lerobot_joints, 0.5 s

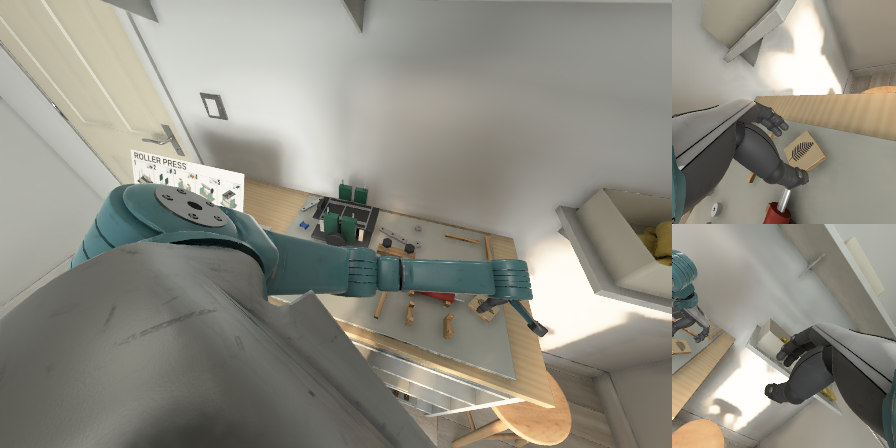R joints 4 51 12 131 60 -58 5, 449 -291 1183, 43 20 -88, 80 37 47, 40, tips 15 19 124, 24 74 126, 6 74 125. L joints 42 0 -50 69 3 -71 47, 552 10 941, 0 0 -100, -100 4 0, 69, tips 15 -5 125, 24 -89 125, 7 -89 125. Torso joints 446. Base. Head 51 47. Camera 79 62 1502, 43 53 -73, 78 -62 0
{"right_j1.pos": 4.1, "right_j2.pos": 51.2, "right_j3.pos": 11.5, "right_j4.pos": 131.0, "right_j5.pos": 59.8, "right_j6.pos": -58.3, "right_j7.pos": 4.7, "right_grip.pos": 42, "right_thumb_x.pos": 15.3, "right_thumb_y.pos": 19.0, "right_thumb_z.pos": 124.4, "right_index_x.pos": 23.6, "right_index_y.pos": 74.3, "right_index_z.pos": 125.5, "right_middle_x.pos": 6.1, "right_middle_y.pos": 74.3, "right_middle_z.pos": 125.2, "left_j1.pos": 42.5, "left_j2.pos": 0.0, "left_j3.pos": -49.6, "left_j4.pos": 69.3, "left_j5.pos": 3.3, "left_j6.pos": -70.6, "left_j7.pos": 46.6, "left_grip.pos": 72, "left_thumb_x.pos": 15.1, "left_thumb_y.pos": -5.0, "left_thumb_z.pos": 124.5, "left_index_x.pos": 23.5, "left_index_y.pos": -88.7, "left_index_z.pos": 125.4, "left_middle_x.pos": 6.6, "left_middle_y.pos": -88.7, "left_middle_z.pos": 125.3, "t1.pos": 445.8, "forward.pos": 0.0, "left.pos": 0.0, "turn_left.pos": 0.0, "pan.pos": 51.4, "tilt.pos": 47.0}

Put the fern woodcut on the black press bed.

{"right_j1.pos": 4.0, "right_j2.pos": 51.2, "right_j3.pos": 11.5, "right_j4.pos": 131.0, "right_j5.pos": 59.9, "right_j6.pos": -58.3, "right_j7.pos": 4.7, "right_grip.pos": 42, "right_thumb_x.pos": 15.2, "right_thumb_y.pos": 18.4, "right_thumb_z.pos": 124.5, "right_index_x.pos": 23.6, "right_index_y.pos": 74.3, "right_index_z.pos": 125.5, "right_middle_x.pos": 6.0, "right_middle_y.pos": 73.8, "right_middle_z.pos": 125.4, "left_j1.pos": 41.6, "left_j2.pos": -0.3, "left_j3.pos": -49.8, "left_j4.pos": 66.4, "left_j5.pos": 2.3, "left_j6.pos": -66.7, "left_j7.pos": 47.2, "left_grip.pos": 71, "left_thumb_x.pos": 15.3, "left_thumb_y.pos": -5.3, "left_thumb_z.pos": 124.5, "left_index_x.pos": 23.5, "left_index_y.pos": -88.9, "left_index_z.pos": 125.4, "left_middle_x.pos": 6.6, "left_middle_y.pos": -88.8, "left_middle_z.pos": 125.4, "t1.pos": 445.7, "forward.pos": 0.2, "left.pos": -0.1, "turn_left.pos": 0.0, "pan.pos": 51.4, "tilt.pos": 47.0}
